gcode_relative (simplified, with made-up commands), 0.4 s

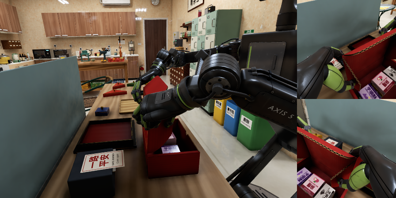R 571 -35 980, 6 50 -86, 98 13 14, 45, tips 15 17 124, 24 77 125, 7 78 125, -9 40 66, -21 39 60. L 593 165 983, -6 -50 -86, -93 35 -14, 46, tips 15 -16 124, 23 -77 125, 7 -77 125, -10 -40 66, -22 -39 59. Base. Camera 698 572 1187, -20 -93 -31, -98 22 -3

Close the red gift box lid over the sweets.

T1 G91 G1 X-35.7 Y-3.4 Z-32.6 A-0.3 B-3.1 C5.4 S45.3
T1 M100 (thumb) 0.4 -1.2 0.1
T2 G91 G1 X-33.9 Y0.0 Z-31.5 A-0.4 B-3.1 C-5.9 S43.4
